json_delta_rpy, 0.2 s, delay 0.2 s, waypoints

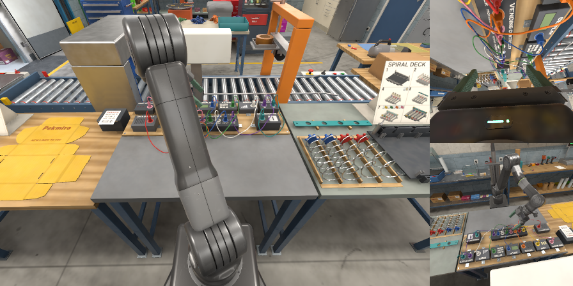R 623 68 1030, 2 -66 -75, 100 2 1, 110. Base. Head 0 45. Camera -87 1 1452, 71 0 -71, 0 -100 0

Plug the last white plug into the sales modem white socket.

{"arm": {"position": {"x": -25.9, "y": 39.8, "z": 7.8}, "rotation": {"roll": 0.3, "pitch": 0.5, "yaw": 0.1}}, "base": {"forward": 0.1, "left": -0.1, "turn_left": -0.1}}
